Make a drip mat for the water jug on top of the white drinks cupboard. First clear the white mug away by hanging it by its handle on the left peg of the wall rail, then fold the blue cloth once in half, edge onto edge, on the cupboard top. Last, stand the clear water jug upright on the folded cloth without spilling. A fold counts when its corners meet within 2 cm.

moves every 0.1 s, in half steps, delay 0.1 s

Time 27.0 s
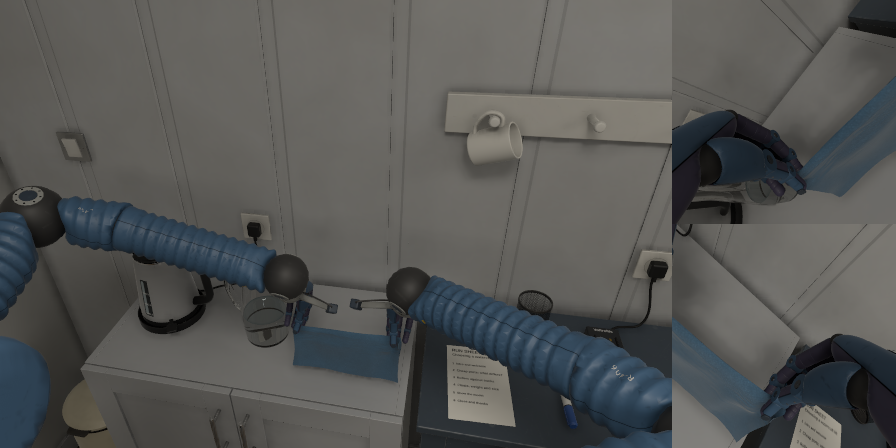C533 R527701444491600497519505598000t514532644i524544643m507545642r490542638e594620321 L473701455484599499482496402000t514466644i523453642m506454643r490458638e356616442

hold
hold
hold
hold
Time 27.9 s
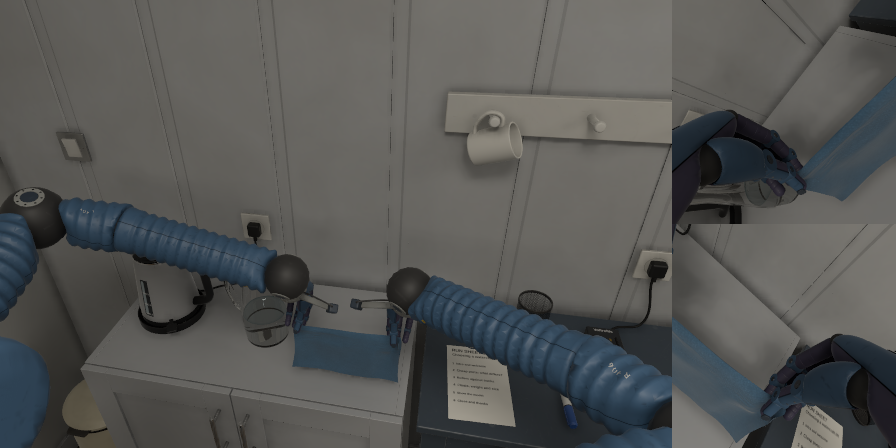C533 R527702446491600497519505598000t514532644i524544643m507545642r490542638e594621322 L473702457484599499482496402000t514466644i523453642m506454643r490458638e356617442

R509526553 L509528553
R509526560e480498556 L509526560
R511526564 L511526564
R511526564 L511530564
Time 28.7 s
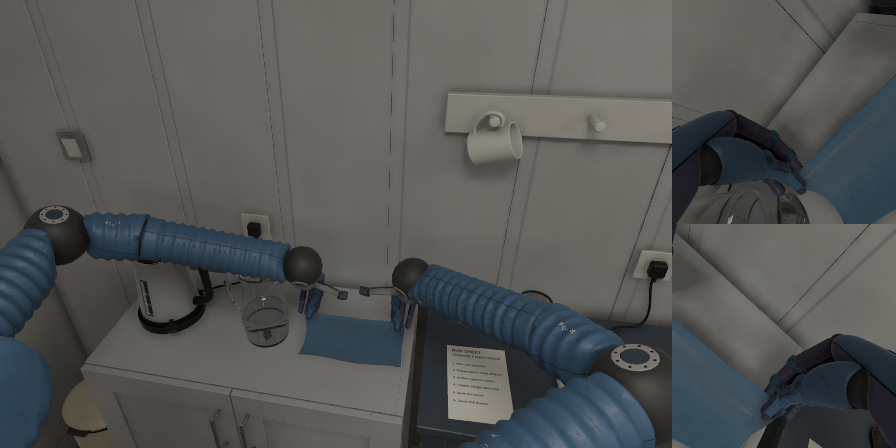C533 R532716471491600497519505598000t514532644i524544643m507545642r490542638e587623343 L478716482484599498481495402000t514466644i523453642m506454643r490458638e362627444

R507534548e476518551 L507534548
R506532542e477518547 L504534541
R505526537e478514541 L505528537503500499500
R506534528 L502536530
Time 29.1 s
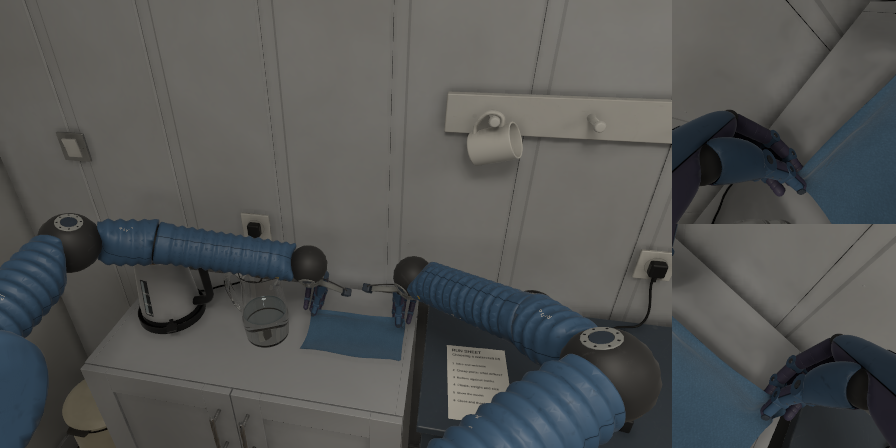C533 R534723481491600497519505598000t514532644i524544643m507545642r490542638e582625352 L480723493484599499481495402000t514466644i523453642m506454643r490458638e366632443

R504516527 L504516527
R502508516 L502506516
L500504504
R498496499
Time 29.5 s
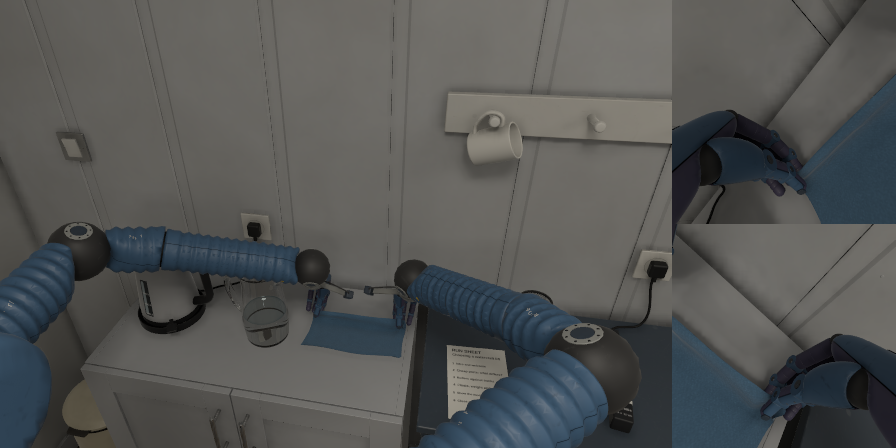C533 R535729486491600497519505598000t514532644i524544643m507545642r490542638e580628357 L481728497484599499481496402000t514466644i523453642m506454643r490458638e369637443

hold
hold
L497498498
hold
hold
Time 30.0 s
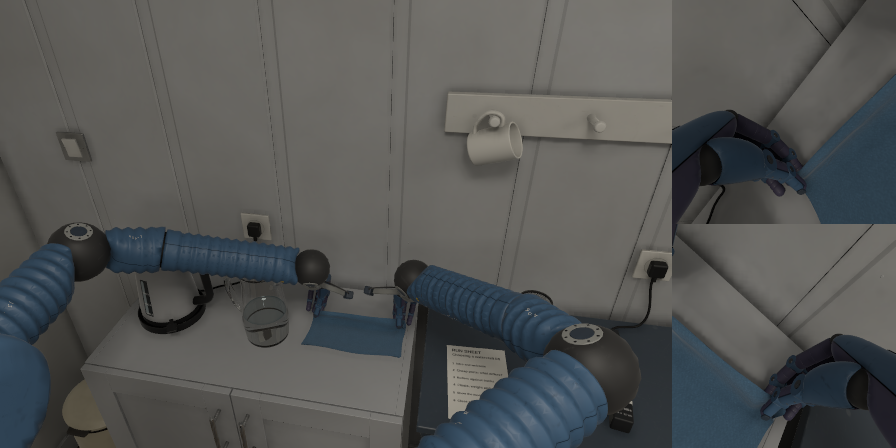C533 R535729486491600497519505598000t514532644i524544643m507545642r490542638e579628357 L481729497484599499481496402000t514466644i523453642m506454643r490458638e369637443

L497496498
hold
L497498498
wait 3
Rt503527496i495486492m498494496r500503500 Lt503475497i498510495m500504497r499494502
Rt501503501i500507499m499512500r499518502 Lt501509504i502481504m501477504r498474506
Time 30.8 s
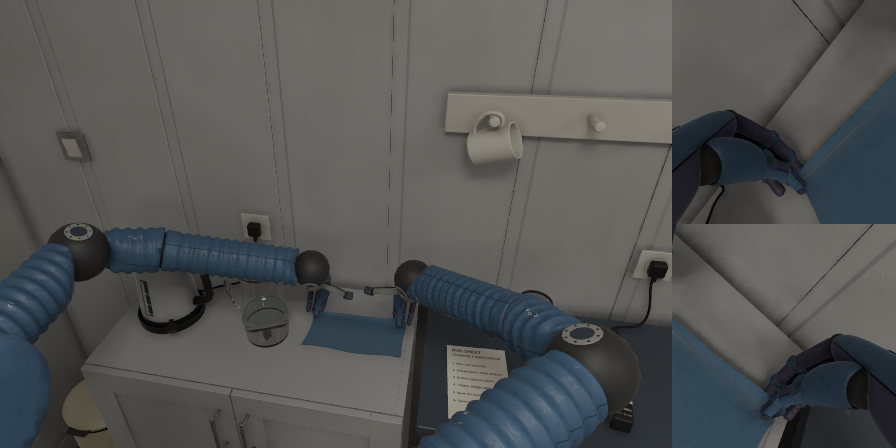C533 R535728486491600497519505598000t514532644i524544643m507545642r490542638e579628357 L481729497484599499481496402000t514466644i523453642m506454643r490458638e369637443

Rt501476500i501530501m500533501r500530501 Lt501546500i504449503m500447502r499449504
Rt501465498i501532500m500536500r500531500 Lt501558496i500448502m500446500r501443497
Rt500469497i499522499r501518498 Li498461496
Rt500487498i499513499r500511499 Lt500523493i497482496m500484496
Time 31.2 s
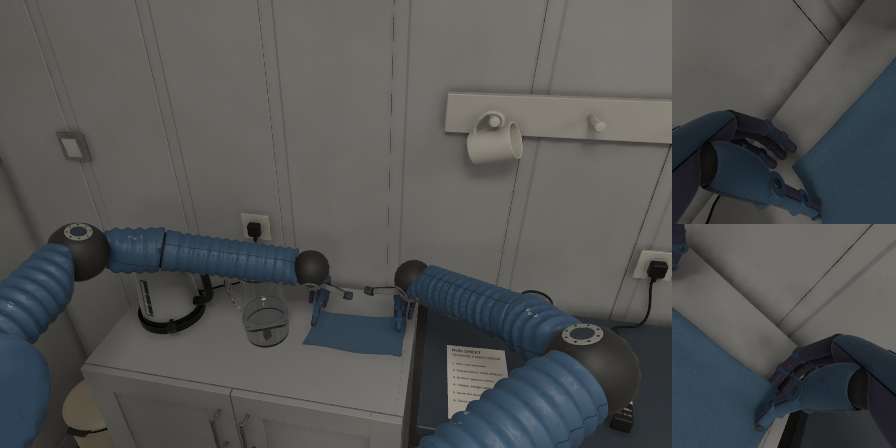C533 R535728486491600497519505598057t515506644i524575643m506580643r489576639e580628357 L481729497484599499481496402097t516512644i525401646m506399645r489398640e369637443

Rr500507499 Lr500494498
hold
hold
hold
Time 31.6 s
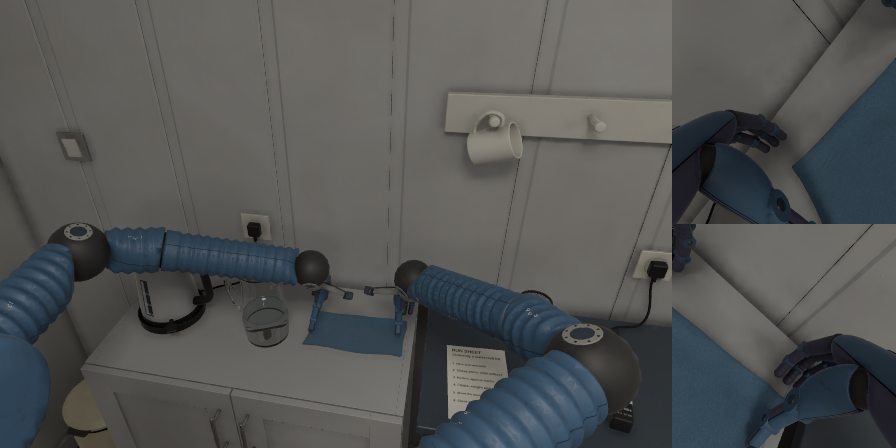C533 R535728486491600497519505598070t515499643i523584643m506584642r489585637e580628357 L481729497484599499481496402116t515527639i523389642m507389642r489388637e369637443

hold
R497494501 L497494501
hold
R499494502 L497494501
R499490502 L500492500
R497484501 L500484500
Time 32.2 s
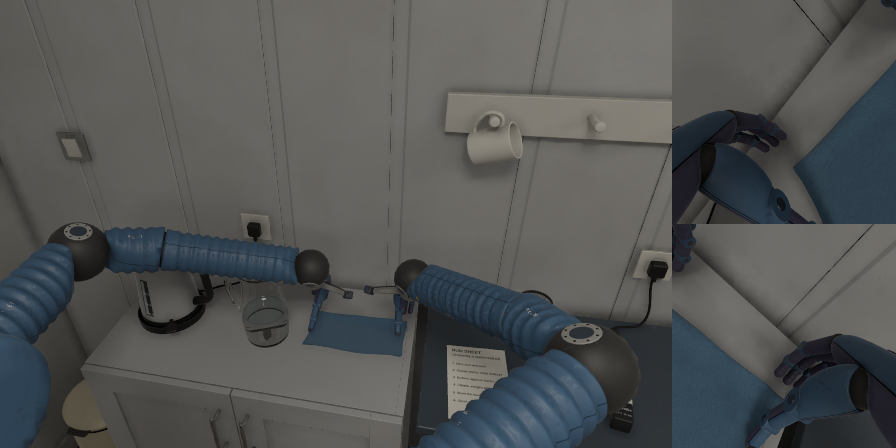C533 R535728486491600497519505598070t515499643i523584643m506584642r489585637e579628358 L481728497484599499481496402116t515527639i523389642m507389642r489388637e369637443

R497474498 L498474499
R498464496 L497464498
R498454496 L497452498
R498446496 L497442498
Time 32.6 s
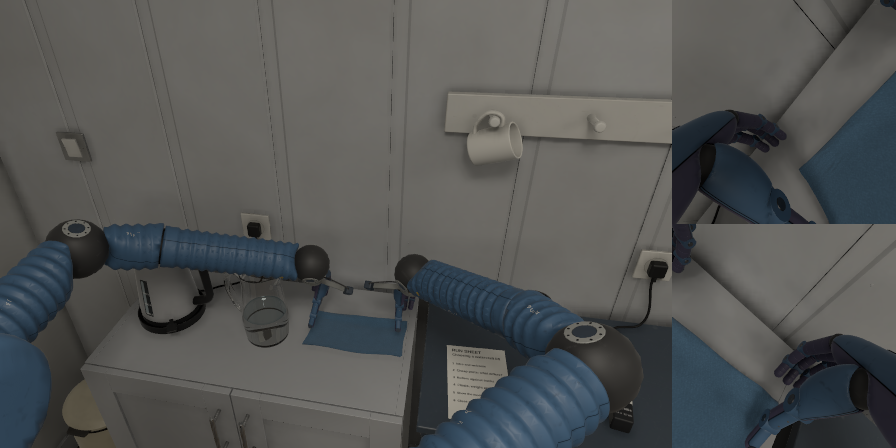C533 R535724486491600497519504598070t515499643i523584643m506584642r489585637e580627357 L481724498484599499481496402116t515527639i523389642m507389642r489388637e368635443

R500438496 L497436498
R504436493e501474491 L495430497
R507440490 L492424495501502498500
R510444488 L491422492502504497500
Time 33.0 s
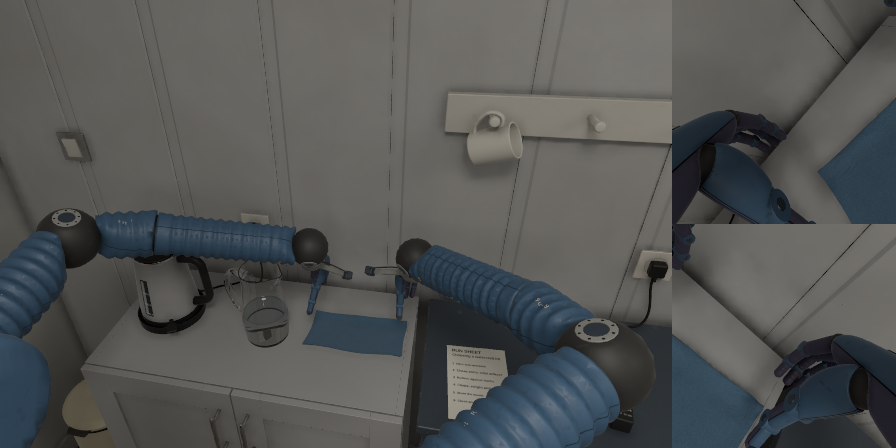C533 R536713486491600497519504598070t515499643i523584643m506584642r489585637e581622354 L481712497484599499481496402116t515527639i523389642m507389642r489388637e367628443

R515454484 L490422493502504497500
R520460480 L488426492502504497500
R526466479 L484424495503504495500
R527468477 L484424492503506495500
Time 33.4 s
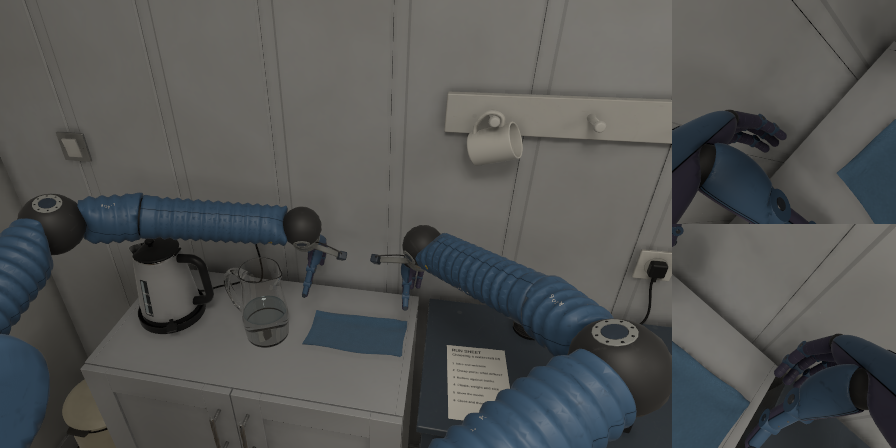C533 R539703483491600497519504598070t515499643i523584643m506584642r489585637e583618349 L479696496486599502478498402116t515527639i523389642m507389642r489388637e361619443

R527470477 L484424492503506495500
R527472477 L482428491504506493500
R527474477501500498500 L480432490504506493500
R527474477 L474442488504506493500
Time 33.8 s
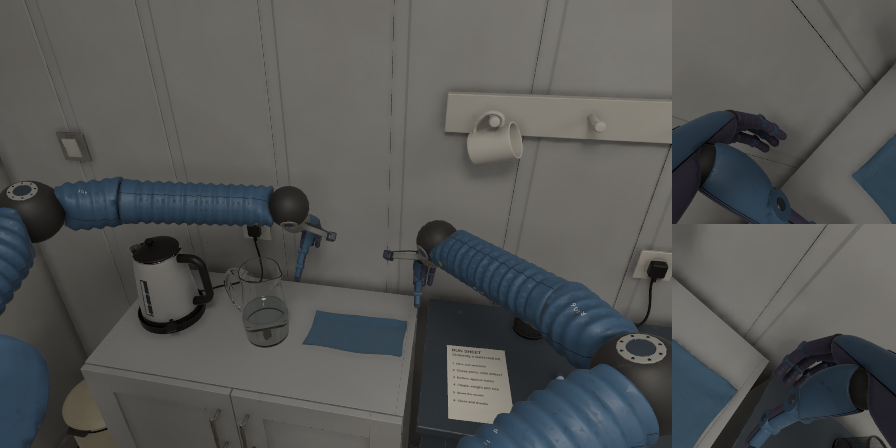C533 R545698478491600497519504598070t515499643i523584643m506584642r489585637e586618342 L476681495490599505474502404116t515527639i523389642m507389642r489388637e354612442

R526476474501500498500e509496479 L469454485504506493500
R525478473499500497500 L460464484504506493500
R523480472500500496500 L455476481504506493500
R524482470502500494500 L450488477504506493500
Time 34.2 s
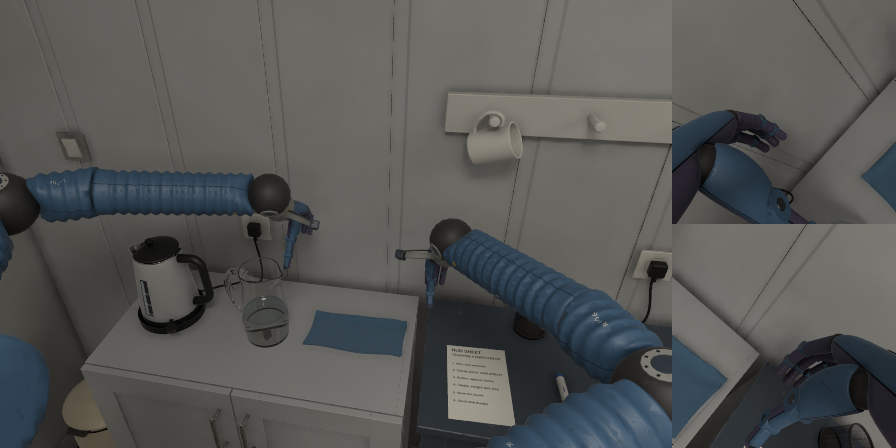C533 R552693473492600498519503598070t515499643i523584643m506584642r489585637e589617335 L471672493495599509470507405116t515527639i523389642m507389642r489388637e343607440

R526484471502500494500 L444496476504508493500
R524484470502500494500 L443500475504508493500
R521486471500500496500 L444504476503508492500
R520486473500500496500 L449504476503506492500
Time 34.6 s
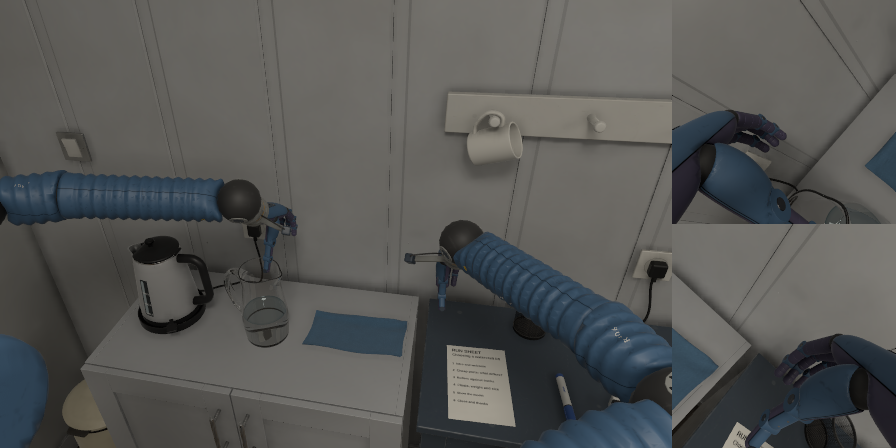C533 R557691468497600499519501598070t515499643i523584643m506584642r489585637e592617328 L460671488501599513465512407116t515527639i523389642m507389642r489388637e328608439

R517488478500500496500 L454504480503506495500
R514490483502500497500 L463502483502504497500
R509492487 L473502487502504497500
R507494490501500498500 L481500493
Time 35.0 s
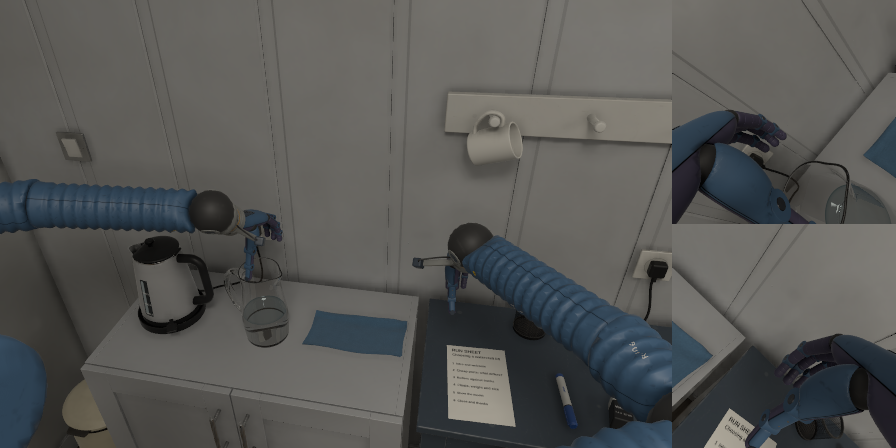C533 R562689463499600500519500598070t515499643i523584643m506584642r489585637e594618322 L451672484506599515462516409116t515527639i523389642m507389642r489388637e316610437

R502494494 L487498494
hold
hold
hold
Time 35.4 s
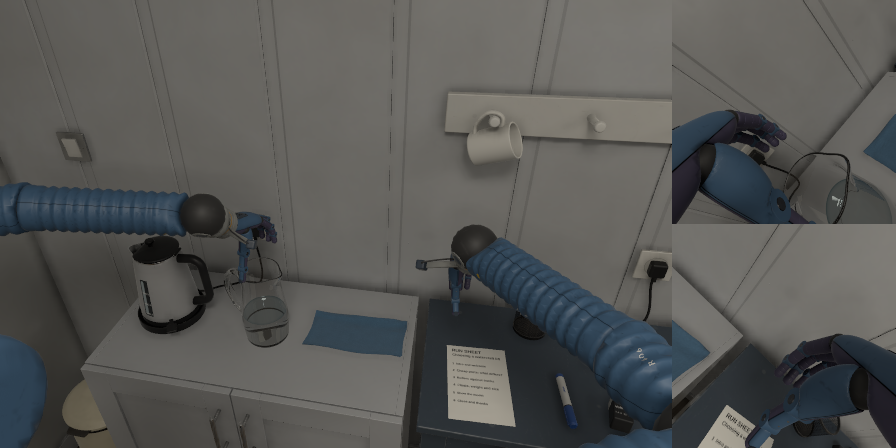C533 R563688462500600501519499598070t515499643i523584643m506584642r489585637e594619321 L449673483507599516461517409116t515527639i523389642m507389642r489388637e313611436

L498506499
L497514498501500498500
L496526500
L496534500
L498540499
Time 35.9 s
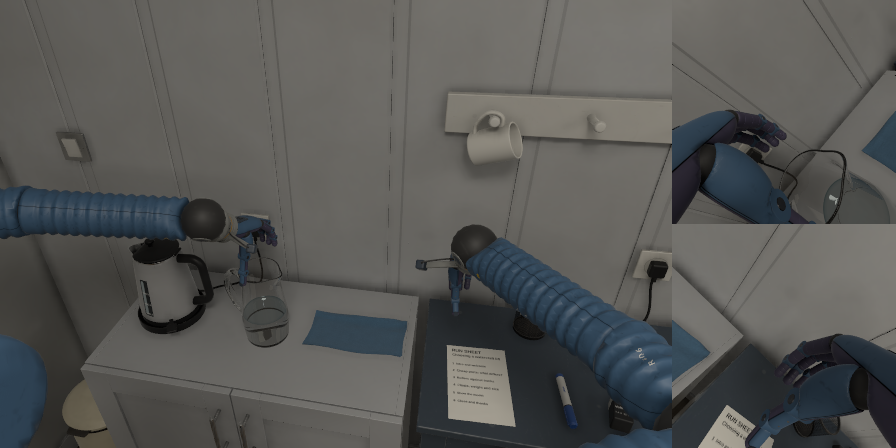C533 R563688462500600501519499598070t515499643i523584643m506584642r489585637e594618321 L449676483507598516461518410116t515527639i523389642m507389642r489388637e312613437

L498538499e512522508
L497534498e508516505
Re496494509 L497528498
L497518498
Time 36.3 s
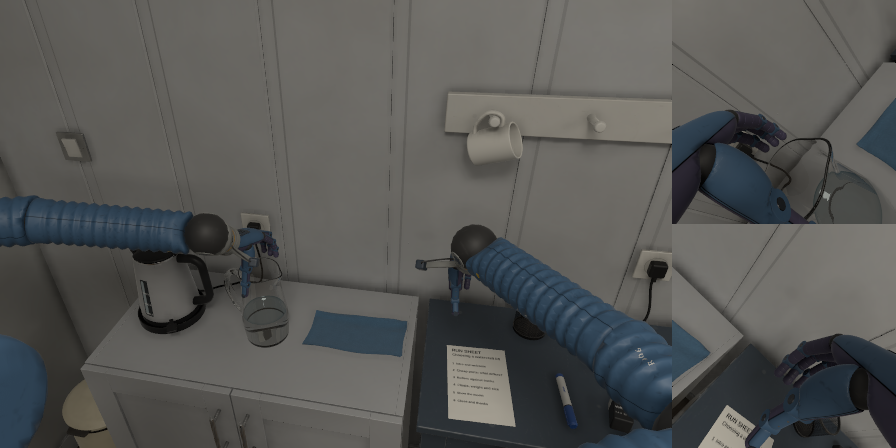C533 R563689462500600501519499598070t515499643i523584643m506584642r489585637e594619321 L449685483507598516461517410116t515527639i523389642m507389642r489388637e313617438

L498510499
hold
hold
hold
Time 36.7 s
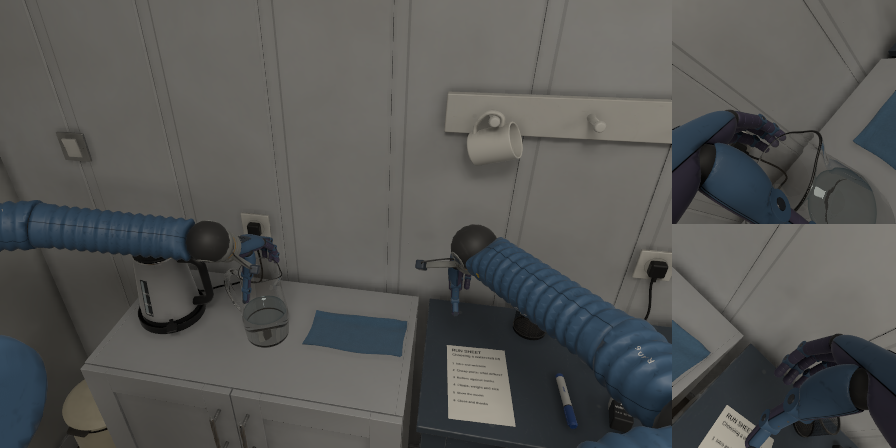C533 R563688462500600501519499598070t515499643i523584643m506584642r489585637e594618321 L449688483507598516461518410116t515527639i523389642m507389642r489388637e313618438

hold
Lt500497501i500504499m499504500r500504500
Lt500493502i500507499m499508500r500508500
Lt500491502i500509500m500510500r500510500
Lt500489501i500509500m500510500r500510500
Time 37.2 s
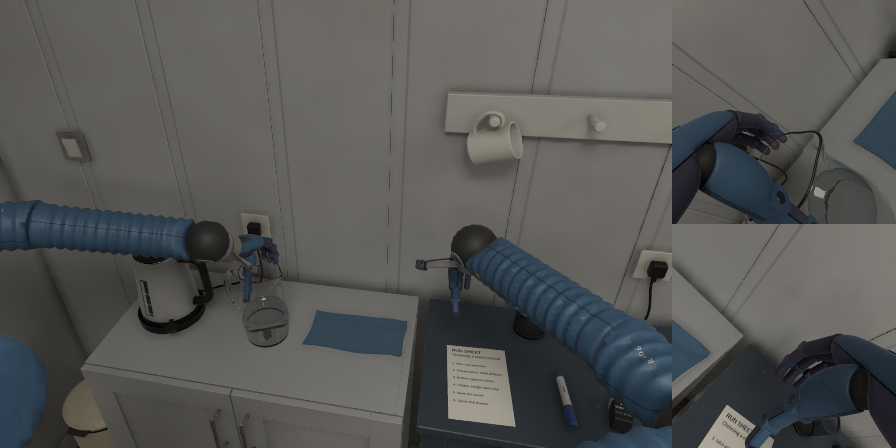C533 R563688462500600501519499598070t515499643i523584643m506584642r489585637e594618321 L449688483507598516461518410113t515523640i523395642m506395642r489395637e313618438

Li500510500m500510500r500510500
L497498501t500488504i500501500m500501500r500501500
Lt499474509i500507501m500504500r500502500
Lt499465508i499514501m500508500r501504501
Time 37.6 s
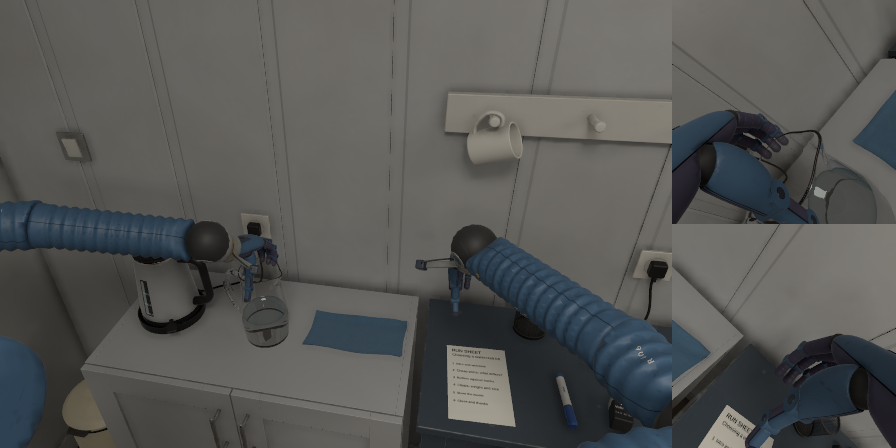C533 R563688462500600501519499598070t515499643i523584643m506584642r489585637e594618321 L449688483507598516461518410097t516512644i523401642m506399642r489401637e313618438

Lt499467505i499520501m500513500r500505501
Li499521500
Lr501505500
R498496499 Lm501515499
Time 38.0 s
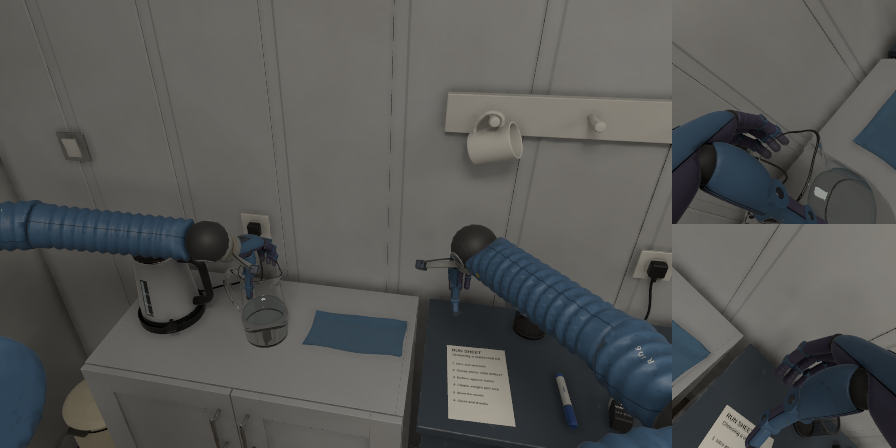C533 R563688462500600501519499598070t515499643i523584643m506584642r489585637e594618321 L449688483507598516461518410096t515510644i523400642m505398642r489400638e313618438

Lr501505500
hold
hold
L499494502t501470504i498522500
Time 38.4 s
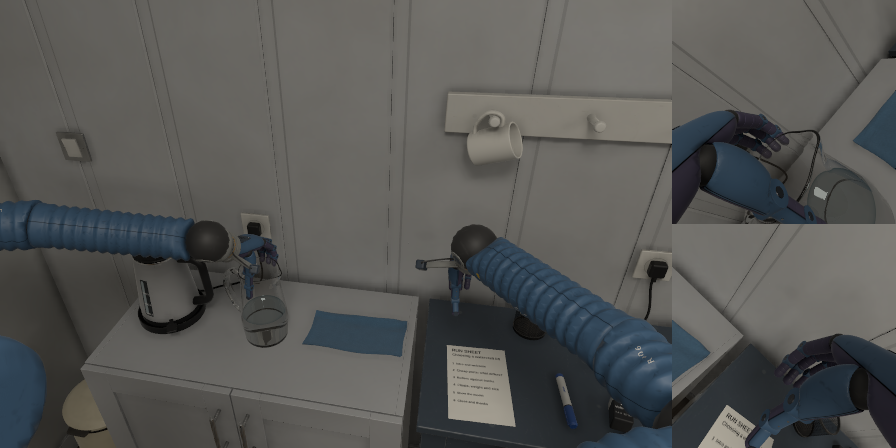C533 R563688462500600501519499598070t515499643i523584643m506584642r489585637e594618321 L449688483507598516461517409096t514510644i523400642m506398642r489399638e313618438

L499488502
L500478500
L503468499t501470504
L516456498
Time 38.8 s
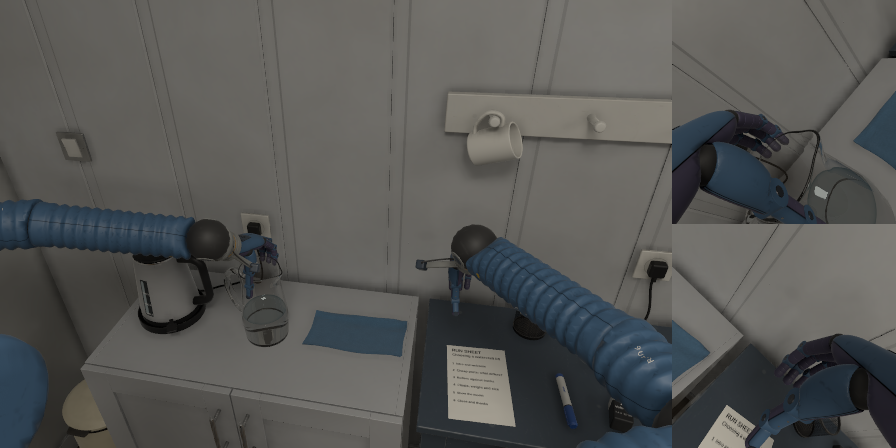C533 R563689462500600500519500598070t515499643i523584643m506584642r489585637e594618321 L449687484507599515461517409098t514511644i523399642m506397642r489399638e313618438

L529450495
L543446492
R498496496 L558456492502500501500
L574470493
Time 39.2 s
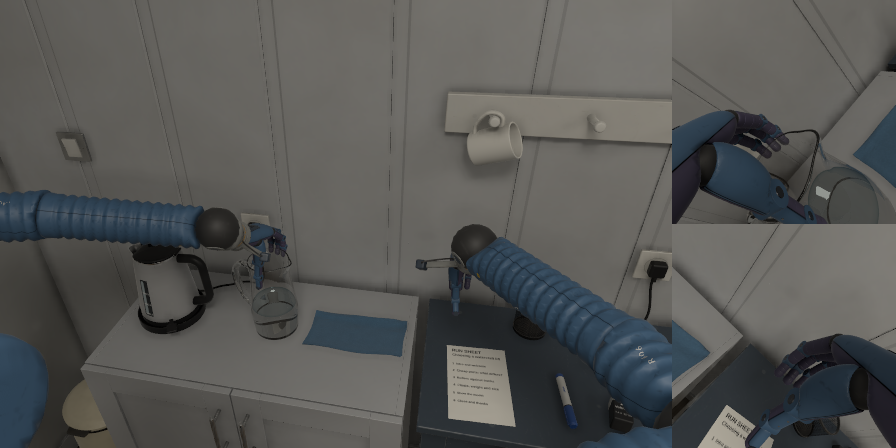C533 R563688462500600501519499598070t515499643i523584643m506584642r489585637e594618320 L456680483507599516461517409094t515508645i523400643m506397643r489399638e319615439

L586482492
L594484491
L594484491t501475503i498523500
L592484490
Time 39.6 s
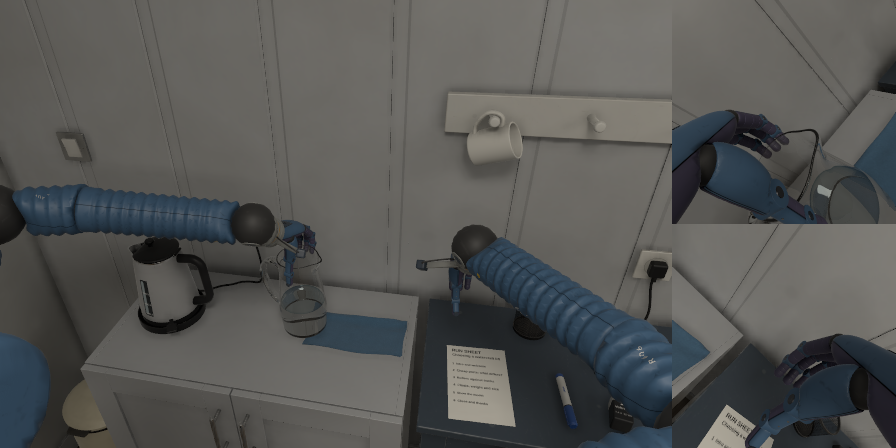C533 R563689462500600501519499598070t515499643i523584643m506584642r489585637e594618320 L478678482507599515461517409094t515508645i523400642m506397643r489399638e341613442

L590484489
L586486489
L578490491
L564498494
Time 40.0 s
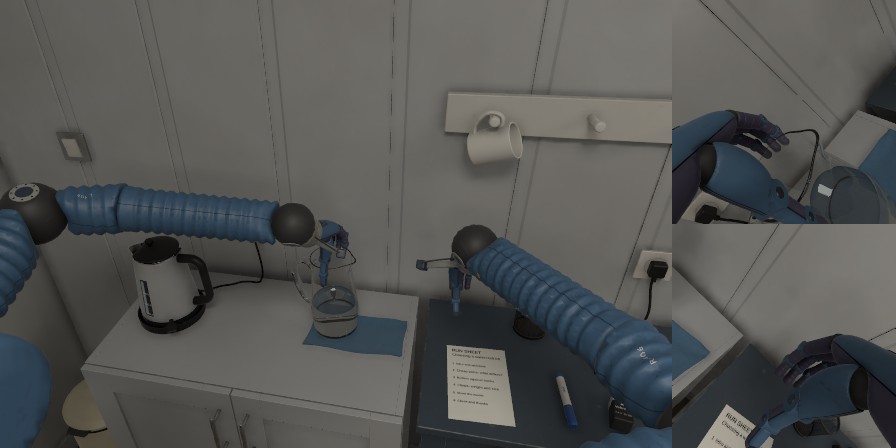C533 R563688462500600501519499598070t515499643i523584643m506584642r489585637e594618320 L495678481506599515461517409094t516508645i523400643m506398643r489400638e355614442

L547504494
L529510495
L515512495
L505512496
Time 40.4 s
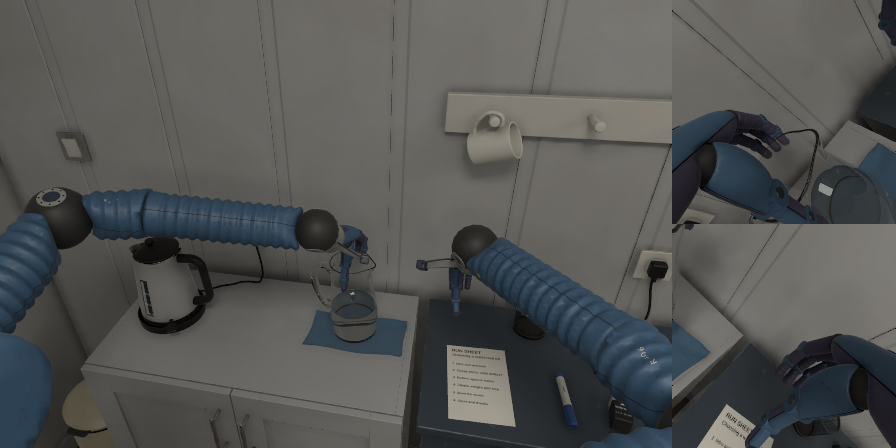C533 R563689462500600501519499598070t515499643i523584643m506584642r489585637e594617320 L505682480507599516461517410094t516508645i523400643m506398643r489400638e367616441

L499510497
L497506498
L497502498
L497496498
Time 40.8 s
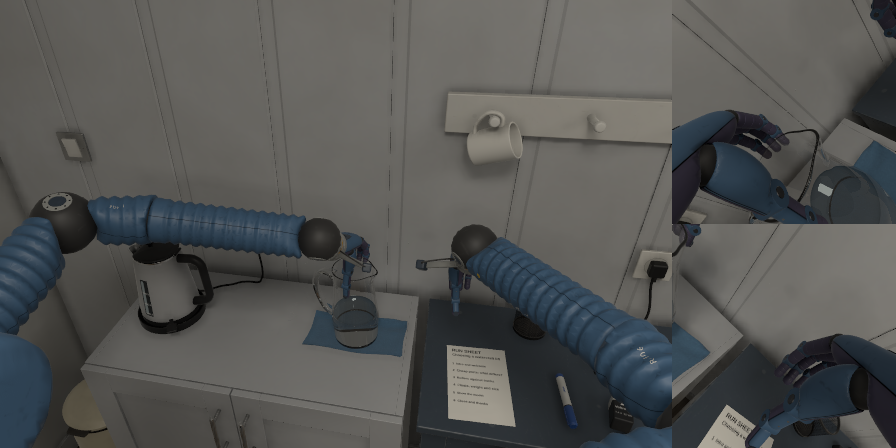C533 R563688462500600501519499598070t515499643i523584643m506584642r489585637e594617320 L505687480507598516461517410094t516508645i523400643m506398643r489400638e368619442

hold
L495494497
hold
hold
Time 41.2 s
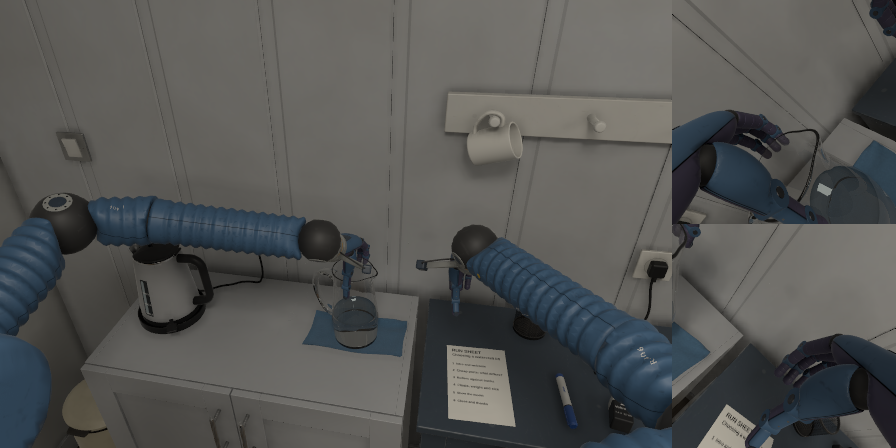C533 R563688462500600501519499598070t515499643i523584643m506584642r489585637e594617320 L505687480507598516461518410094t516508645i523400643m506398643r489400638e368619442

L497502498t499481503i498518500m500511500
Lt500494501i499506500m500504500r500501500
Lt500500499i500499500m500499500r500499500
Lt500500498
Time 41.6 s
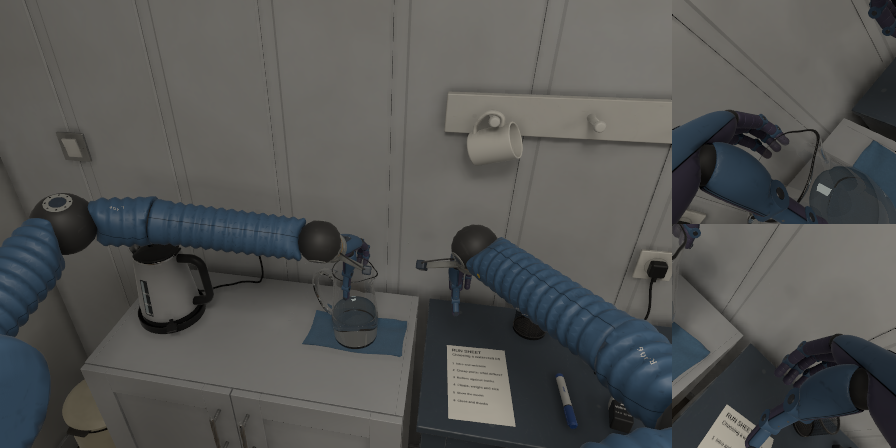C533 R563688462500600501519499598070t515499643i523584643m506584642r489585637e594617321 L505687480507598517461518410096t516509644i523400642m506398643r489400638e368620442

Li500499500m500499500r500499500
Li500499500m500498500r500498500
Lt499502500i500497500m500496500r500496500
Lt499509499i500493500m500493500r500493500
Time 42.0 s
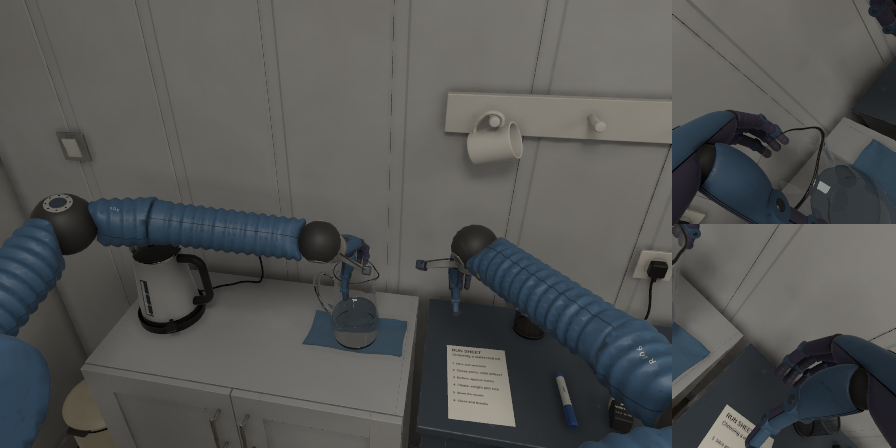C533 R563689462500600501519499598070t515499643i523584643m506584642r489585637e594618321 L505688480507598516461518410099t516511642i524398643m506396643r489398638e368620442

Lt499514498i500492500r500492500
Lt500512497i499495500
hold
Lt500503499m500499499
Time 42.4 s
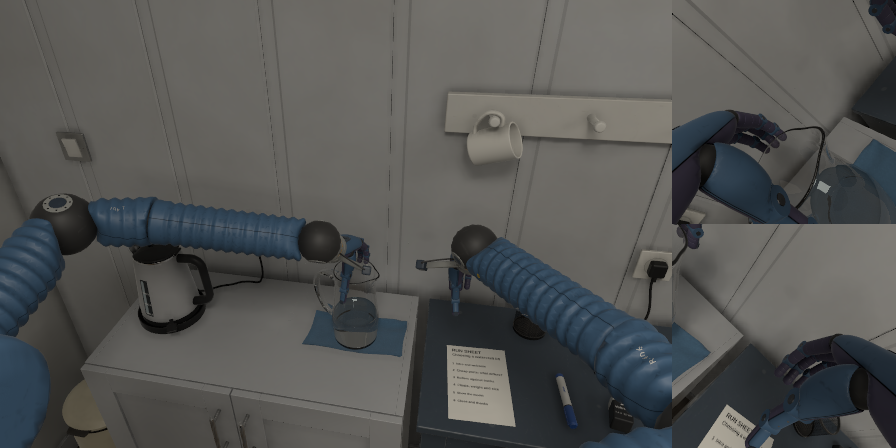C533 R563688462500600501519499598070t515499643i523584643m506584642r489585637e594618321 L505688480507598516461518410116t515525639i523390643m506390643r489389638e368620442

hold
hold
hold
hold
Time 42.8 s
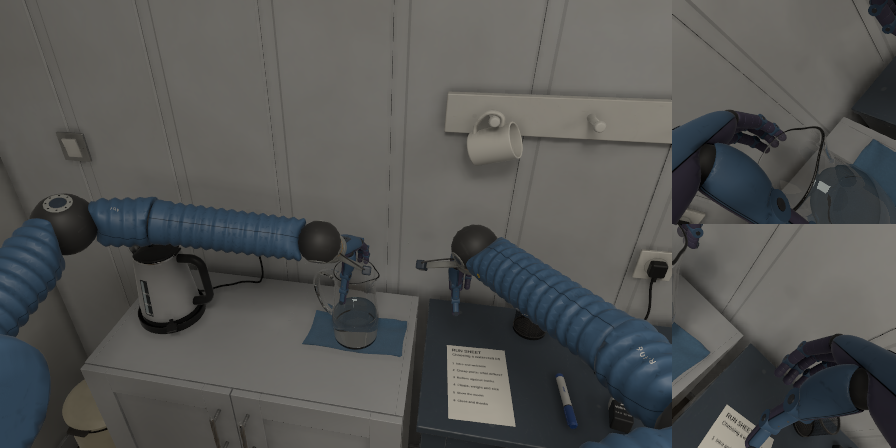C533 R563688462500600501519499598070t515499643i523584643m506584642r489585637e594618321 L505688480507598516461518410116t515527639i523390643m506389642r489389638e368620442

hold
hold
L498494499
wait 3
L497488498
L497476498
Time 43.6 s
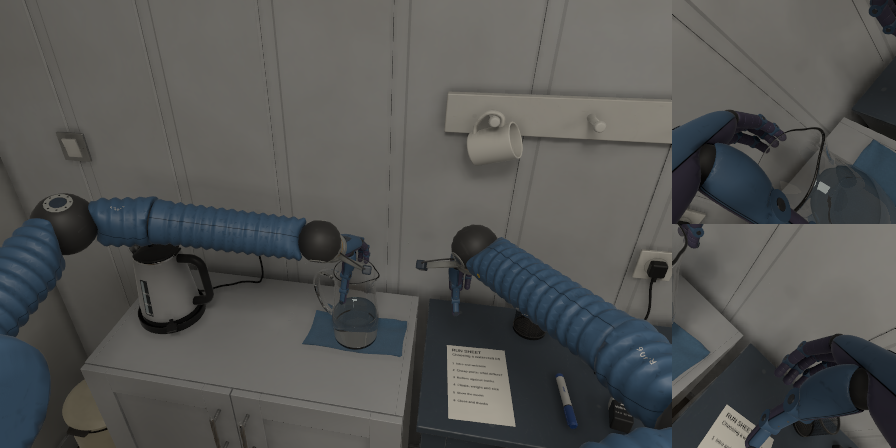C533 R563688462500600501519499598070t515499643i523584643m506584642r489585637e594618321 L505688480507598516461518410116t515527639i523390643m506389642r489389638e368620442

L498458496
L496446495
L489434495
L479426496
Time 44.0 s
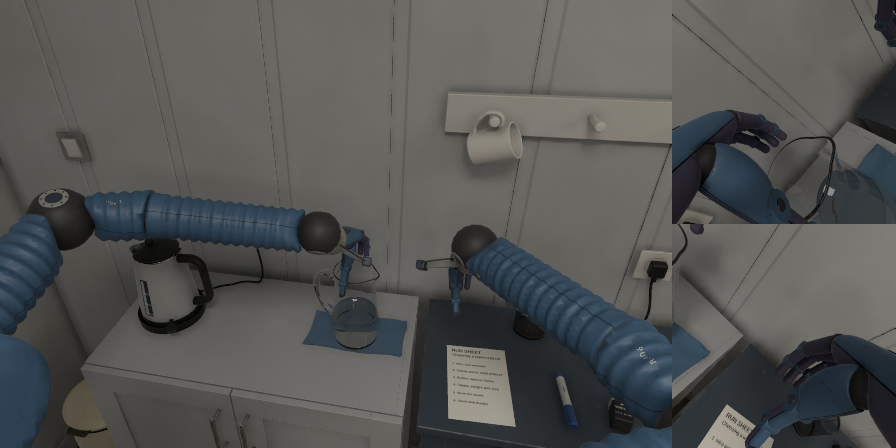C533 R563688462500600501519499598070t515499643i523584643m506584642r489585637e594618321 L505681480507598516461518410116t515527639i523390643m506389642r489389638e368616441

L462426497
L444430495
L424438496
L412442496
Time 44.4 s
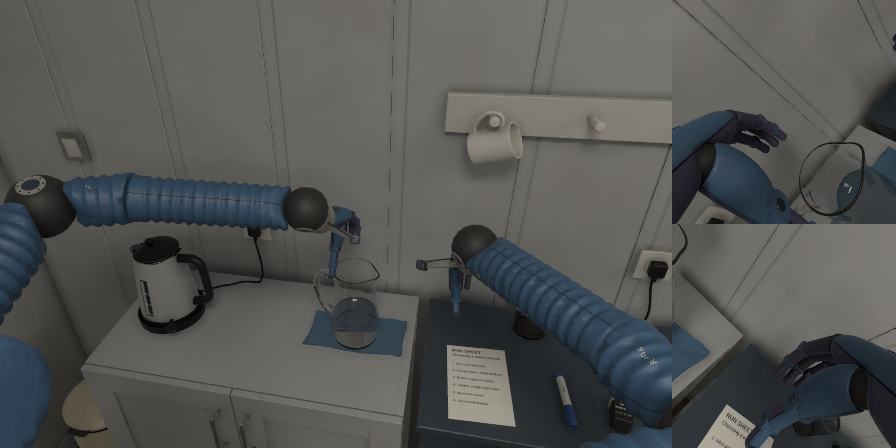C533 R563688462500600501519499598070t515499643i523584643m506584642r489585637e594618321 L496665479507598516461518410116t515527639i523390643m506389642r489389638e356607440

L414450497e428474494
L426456497
R498496499 L447468497
L466478497
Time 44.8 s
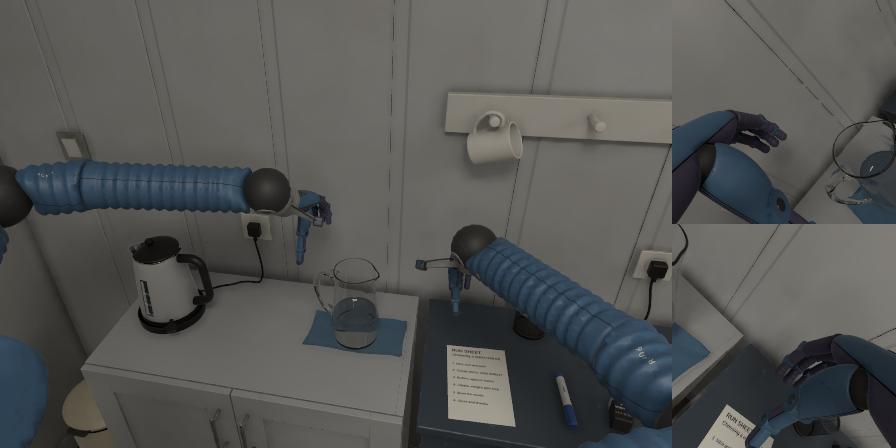C533 R563688462500600501519499598070t515499643i523584643m506584642r489585637e594618320 L481656479507598517461518410116t515527639i523390643m506389642r489389638e343602439

L482490498
hold
hold
hold
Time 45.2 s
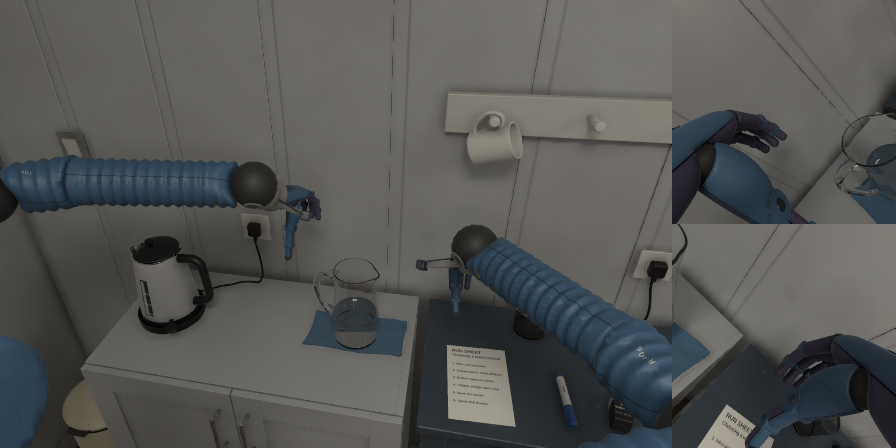C533 R563689462500600501519499598070t515499643i523584643m506584642r489585637e594618321 L477654479507598516461518410116t515527639i523390643m506389642r489389638e339601438

hold
L497496498
hold
hold
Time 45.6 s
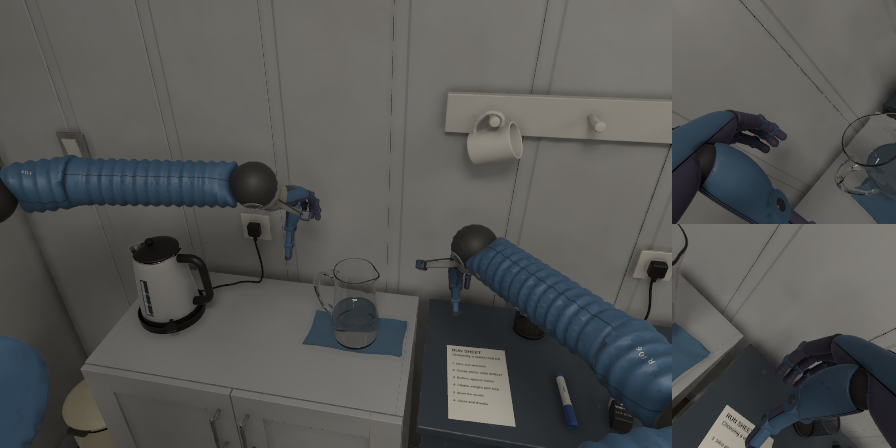C533 R563688462500600501519499598070t515499643i523584643m506584642r489585637e594618321 L477654479507598516461518410116t515527639i523390643m506389642r489389638e339601438

hold
hold
hold
hold
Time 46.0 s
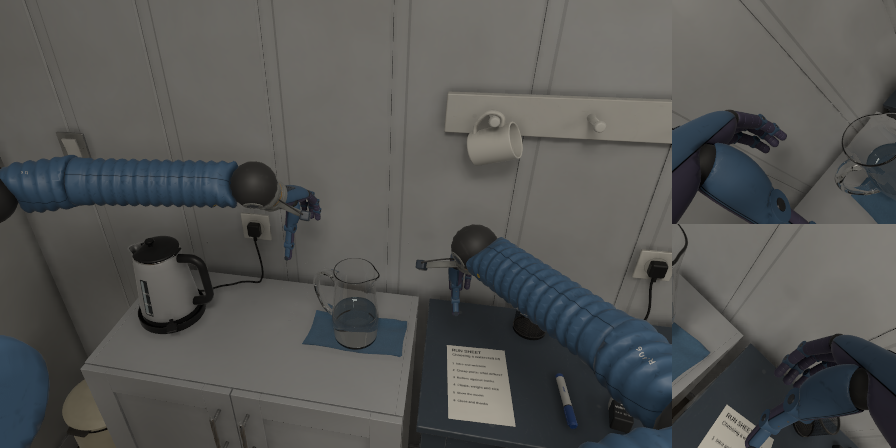C533 R563688462500600501519499598070t515499643i523584643m506584642r489585637e594618321 L477654479507598516461518410116t515527639i523390643m506389642r489389638e339601438

done
